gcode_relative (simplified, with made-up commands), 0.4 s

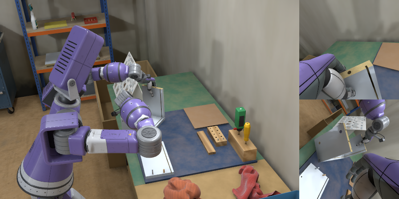R 394 92 1092, 46 -8 -88, 18 98 0, 40, tips 15 19 124, 21 74 125, 4 74 125, -12 75 122. L 517 468 1024, 16 -12 -98, -62 -78 0, 9, tips 14 -36 124, 20 -59 125, 2 -61 125, -13 -62 122. Base. Camera 178 -1304 1999, 15 86 -49, 98 -21 -6

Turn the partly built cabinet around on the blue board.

T2 G91 G1 X-29.0 Y17.5 Z-0.1 A-0.1 B0.5 C15.6 S0.0
